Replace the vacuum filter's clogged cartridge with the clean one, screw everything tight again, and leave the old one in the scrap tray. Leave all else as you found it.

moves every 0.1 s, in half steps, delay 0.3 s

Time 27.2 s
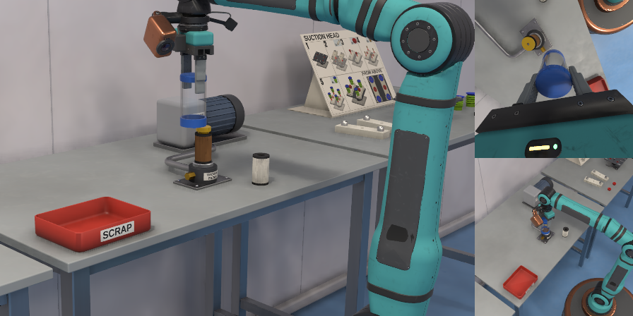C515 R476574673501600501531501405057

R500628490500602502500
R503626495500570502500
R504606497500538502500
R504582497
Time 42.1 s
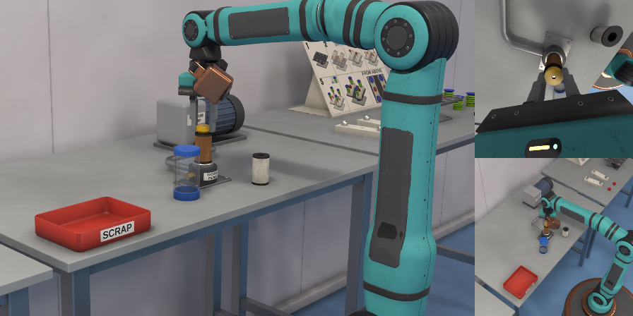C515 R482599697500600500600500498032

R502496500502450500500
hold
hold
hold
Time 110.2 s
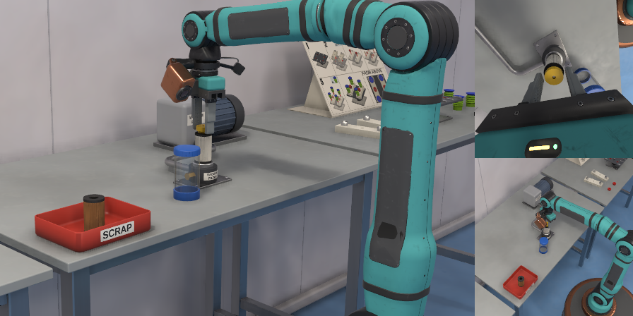C515 R482599697499600500572501430044

R502496498500450500500
R502496500500480500482
R500498500500522500500
R502498500500558500500
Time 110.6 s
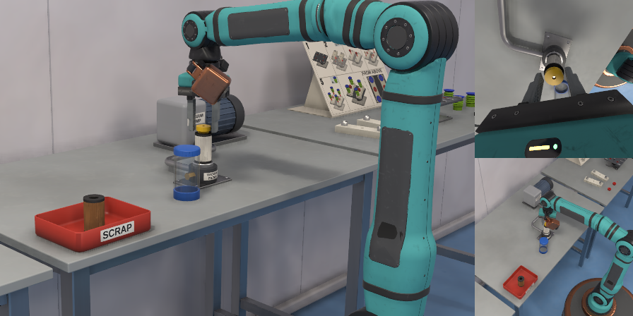C515 R482599697500600500599500484044

R502498498500592500500
R502498498500614500500
R502498498500628502500
R500498498500634502500
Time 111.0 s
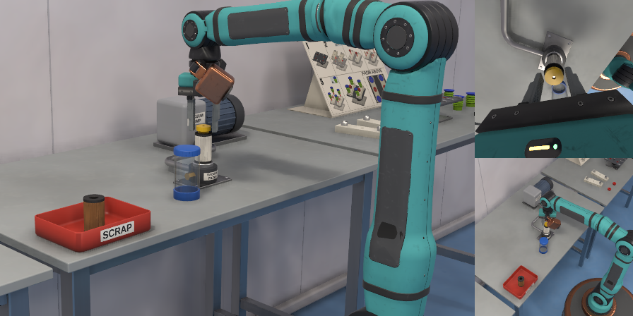C515 R482599697500600500596500471042

R500498498500634500493
R500498498500634500500
R500498500502634500500
R500498500502636500500
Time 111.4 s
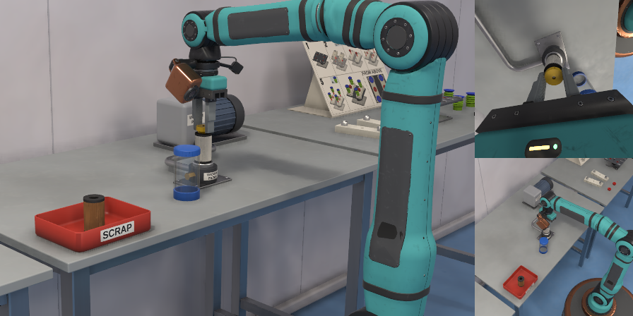C515 R482599697500600500551500414032

R500498500502636502500
R500498500502636502500
R500498500502634502500
R500498500502634500500
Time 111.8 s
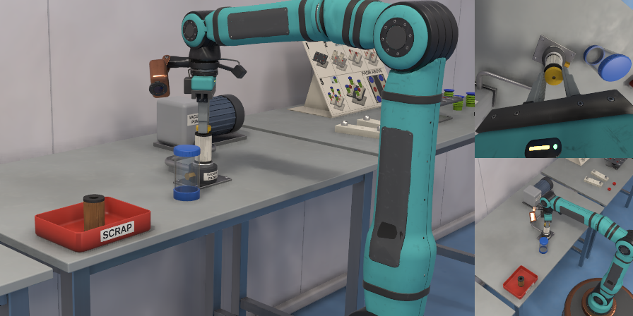C515 R482599697501600500475500403032

R500498500502634500500
R500498500502636500500
R500498500502636500500
R500498500502634500500
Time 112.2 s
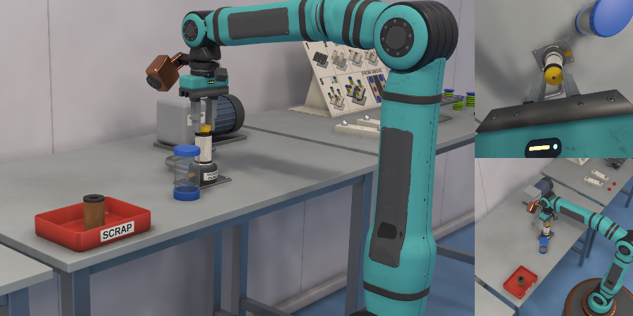C515 R482599697500600499414500449032

R500498500502634500500
R502498500502634500500
R502498500502636500500
R502498500502636500500
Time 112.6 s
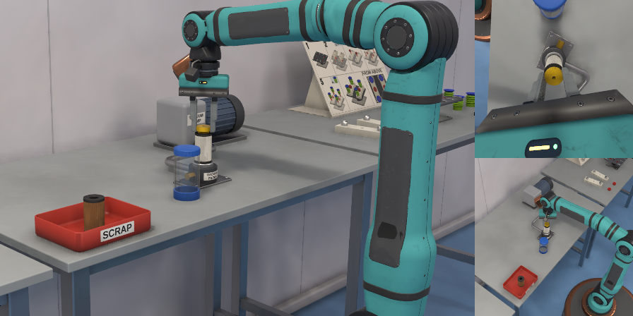C515 R482599697500600499403500525032

R502498500500636500500
R502498500500634500500
R502498500500634500500
R502498500500630500500
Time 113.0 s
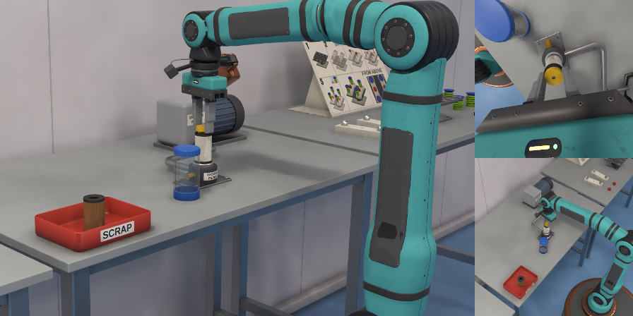C515 R482599697499600500450500587032

R502498500500612500500
R502498500500584500500
R502498500500550500500
R502498500500524500500
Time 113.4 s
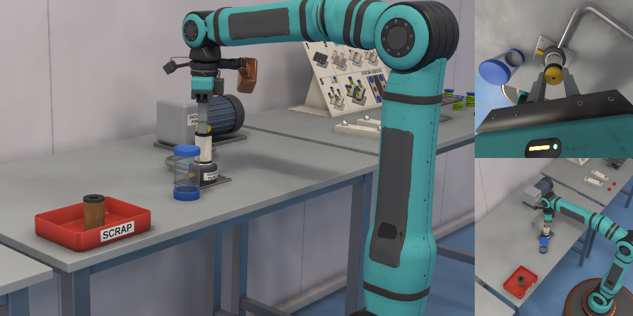C515 R482599697500600500525500597032

hold
hold
hold
R502498498500472500512
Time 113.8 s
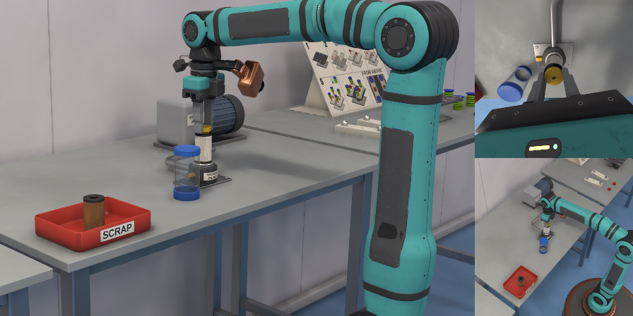C515 R482599697500600500552500586032

R502498498500440500500
R502498498500406500500
R502498500500384500500
R502498500500372500500
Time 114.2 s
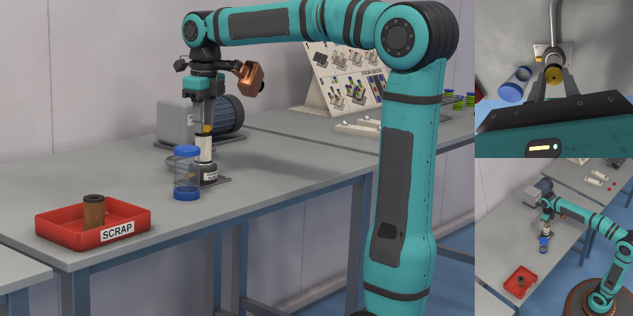C515 R482599697500600500546500589043

R502498500500366500500
R502498498502366500500
R502498498502366500500
R502498498502366500500
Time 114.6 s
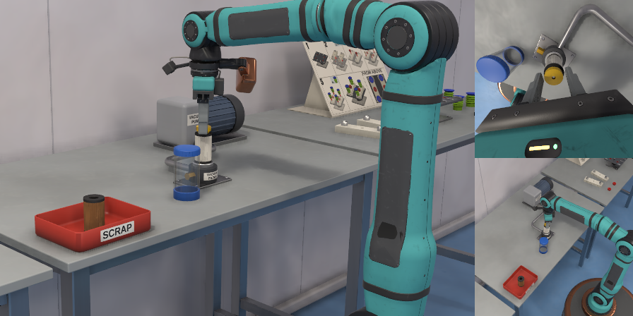C515 R482599697500600500481500598044

R502498500500364500500
R500498500500364500500
R502498500500366500500
R502498498500366502500
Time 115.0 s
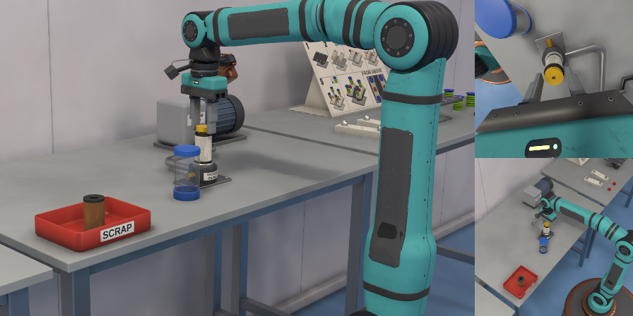C515 R482599697500600500417500556044

R502498498500366502500
R502498498500364500500
R502498500500364500500
R502498500500366500500
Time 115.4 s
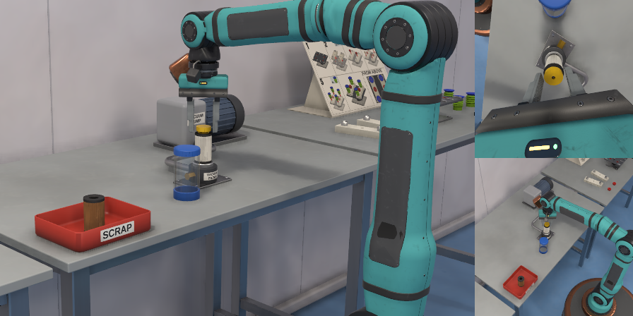C515 R482599697500600500402500481044

R502496500498366500500
R502496498498366500500
R502498498498366500500
R502498500500366500500
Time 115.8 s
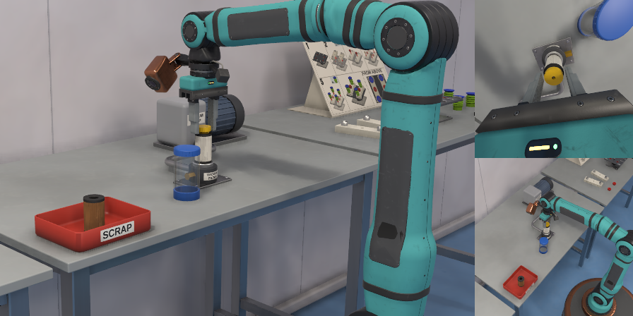C515 R482599697500600501445501417044

R502498500500364500500
R500498500500364500500
R500498498500364500500
R502498498500366498500
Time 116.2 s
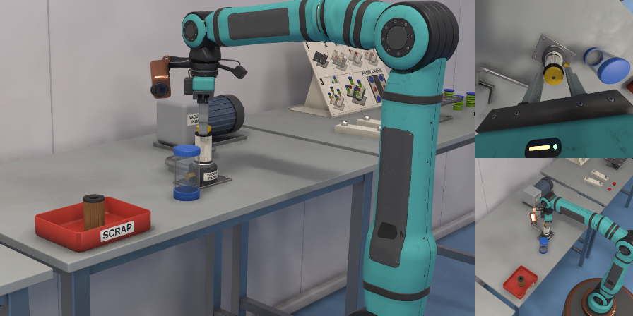C515 R482599697500600500520500402044

R502498498500370498500
R502498500500390498500
R500498500500416500500
R502498500500450500500
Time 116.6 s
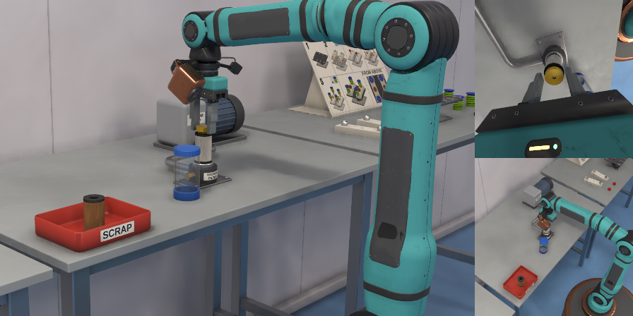C515 R482599697500600501584501445044

R502498498500480500481
R502498498500522500500
R502498498500560500500
R502498498500596500500
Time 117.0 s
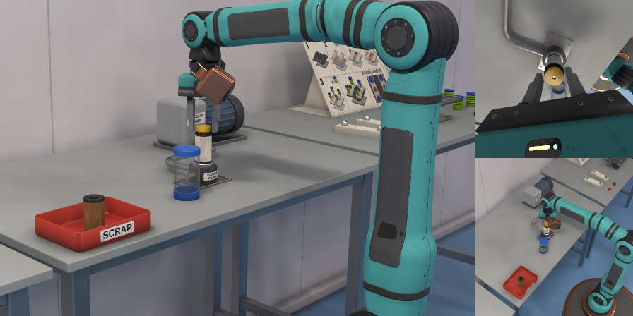C515 R482599697500600500599500489042

R502498498500620500500
R502498498500634500500
R500498498500638500500
R500498498500638500500
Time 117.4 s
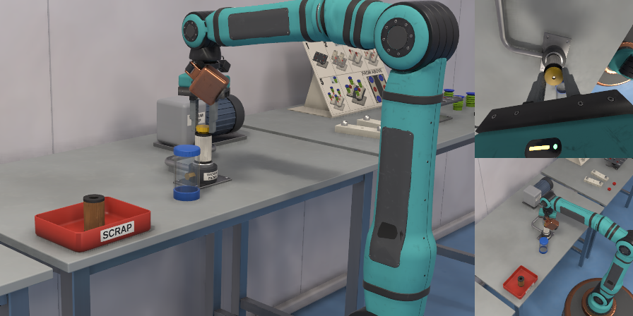C515 R482599697500600500589500455032

R500498498500640502500
R500498500500640502500
R500498500500640502500
R500498500500640502500
